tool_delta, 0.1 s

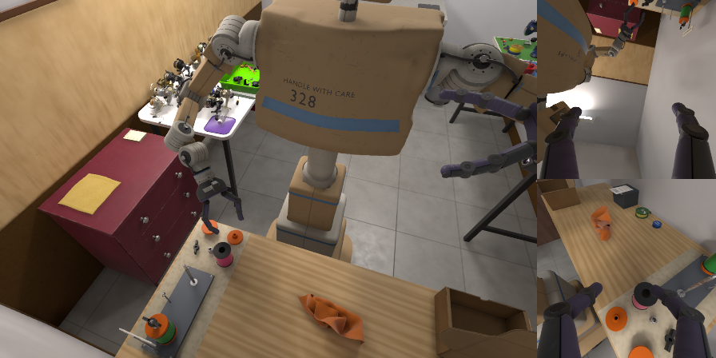R -138 728 461, 41 68 -61, -83 1 -56, 68, tips 0 -43 146, 0 42 147. L 267 263 326, -93 21 32, -27 21 -94, 126, tips 0 75 146, 0 -74 147. Base. Camera 886, -1 75 66, 100 2 0

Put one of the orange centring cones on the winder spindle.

R480504515495496505501t500500500i500500500 L500500500
